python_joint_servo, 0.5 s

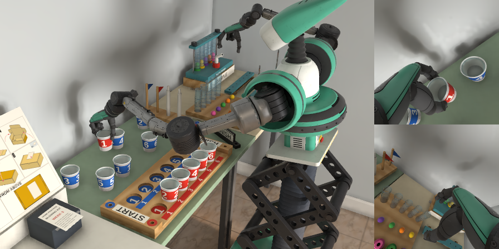R joints 52 93 -29 110 84 -66 20, 491 -423 308, 6 0 -100, 100 0 6, 82, tips 15 -1 124, 24 95 125, 6 95 126, -10 41 66, -22 39 60. L joints 70 42 -58 70 51 -60 26, 686 290 118, 1 1 -100, -100 -1 -1, 51, tips 15 -12 124, 23 -77 125, 6 -78 125, -10 -41 57, -22 -41 52. Torso joints 238. Base. Camera -326 1420 998, 43 -76 -49, -87 -50 2
right.servo_j([0.905, 1.620, -0.499, 1.919, 1.464, -1.153, 0.353])
right.gripper.move(0.082)
right.move_thumb(0.015, -0.001, 0.124)
right.move_index(0.024, 0.095, 0.125)
right.move_middle(0.006, 0.095, 0.126)
right.move_ring(-0.010, 0.041, 0.066)
right.move_little(-0.022, 0.039, 0.060)
left.servo_j([1.223, 0.728, -1.020, 1.214, 0.887, -1.040, 0.452])
left.gripper.move(0.051)
left.move_thumb(0.015, -0.012, 0.124)
left.move_index(0.023, -0.077, 0.125)
left.move_middle(0.006, -0.078, 0.125)
left.move_ring(-0.010, -0.041, 0.057)
left.move_little(-0.022, -0.041, 0.052)
torso.move(0.238)
base.move(0.000, 0.000, 0.000)

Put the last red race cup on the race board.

right.servo_j([0.906, 1.622, -0.499, 1.920, 1.466, -1.152, 0.352])
right.move_index(0.024, 0.095, 0.126)
right.move_ring(-0.010, 0.041, 0.065)
right.move_little(-0.021, 0.039, 0.060)
left.servo_j([1.145, 1.078, -0.960, 1.573, 1.040, -1.076, 0.464])
left.gripper.move(0.034)
left.move_thumb(0.015, -0.023, 0.124)
left.move_index(0.023, -0.071, 0.125)
left.move_middle(0.006, -0.071, 0.124)
left.move_ring(-0.010, -0.043, 0.056)
left.move_little(-0.021, -0.042, 0.051)
